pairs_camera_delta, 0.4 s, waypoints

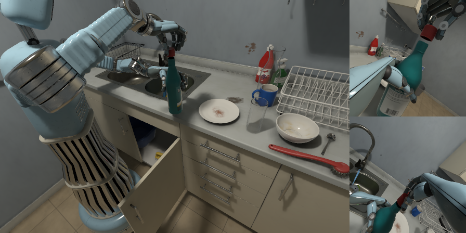R -17 -266 713, 18 68 71, 61 -64 46, 32, tips 16 65 127, 25 114 127, 6 112 127, -11 108 122, -27 110 106. L -7 -133 810, 15 89 -44, -98 18 3, 67, tips 15 -44 128, 24 -126 128, 6 -128 128, -12 -130 123, -28 -129 107. Camera 1450, -8 -77 -63

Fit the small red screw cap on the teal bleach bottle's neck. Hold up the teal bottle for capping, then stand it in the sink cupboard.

R: position x=+0 y=+6 z=+7 rotation rx=-0.3 ry=-0.2 rz=+0.3 grip=-3 thumb thumb_x=+0 thumb_y=+1 thumb_z=+0 index index_x=+0 index_y=-2 index_z=+0 middle middle_x=+0 middle_y=+0 middle_z=+0 ring ring_x=+0 ring_y=+0 ring_z=+0 little little_x=+0 little_y=+0 little_z=+0 | L: position x=+0 y=-1 z=-1 rotation rx=+0.1 ry=+0.0 rz=-0.1 grip=-15 thumb thumb_x=+0 thumb_y=-13 thumb_z=+1 index index_x=-1 index_y=+13 index_z=-1 middle middle_x=+0 middle_y=+7 middle_z=-1 ring ring_x=+1 ring_y=+4 ring_z=+1 little little_x=+2 little_y=+2 little_z=+0
